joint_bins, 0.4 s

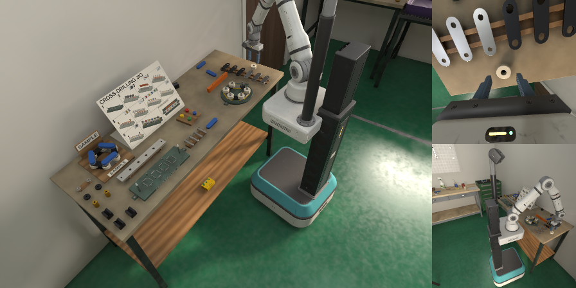R joints 20 34 114 1 31 -112, 514 -161 61, 0 0 -100, 100 3 0, 54. Torso joints 540. Base. Camera -546 1135 1136, 51 -43 -75, -71 -70 -8

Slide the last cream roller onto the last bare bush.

128 134 128 128 122 128 126 128 128 128 128
